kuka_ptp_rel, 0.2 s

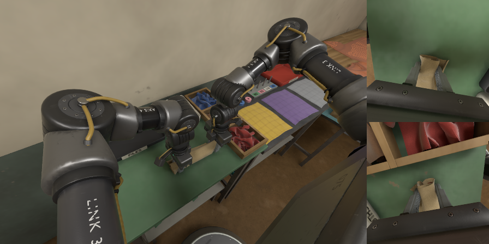R joints 100 25 -124 119 -59 -6 94, 431 -201 15, 0 0 -100, -100 7 0, 36. L joints 94 -5 -113 95 -66 2 95, 446 -19 16, 0 0 -100, 100 -8 0, 36. Torso joints 754. Base. Camera 198 175 615, 52 -43 -74, -60 -80 5

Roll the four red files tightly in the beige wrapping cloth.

R: PTP_REL {A1 0.06, A2 0.06, A3 0.03, A4 0.06, A5 -0.01, A6 0.06, A7 0.01}
R: GRIP(31.0)
L: GRIP(30.7)
